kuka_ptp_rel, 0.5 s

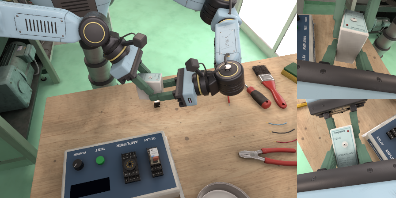R joints 102 0 -104 88 -95 42 24, 444 190 1074, 25 55 -80, 93 -36 4, 38. L joints 67 50 -75 74 -33 86 -99, 450 202 1047, -32 -88 -36, -93 36 -5, 38. Torso joints 347. Camera 835 123 1487, -63 10 -77, 20 98 -4

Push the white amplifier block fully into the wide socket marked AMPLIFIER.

R: PTP_REL {A1 0.06, A2 0.11, A3 -0.05, A4 0.24, A5 -0.17, A6 -0.02, A7 0.21}
R: GRIP(27.7)
L: PTP_REL {A1 -0.01, A2 -0.01, A3 -0.02, A4 0.06, A5 -0.10, A6 -0.05, A7 -0.03}
L: GRIP(60.5)
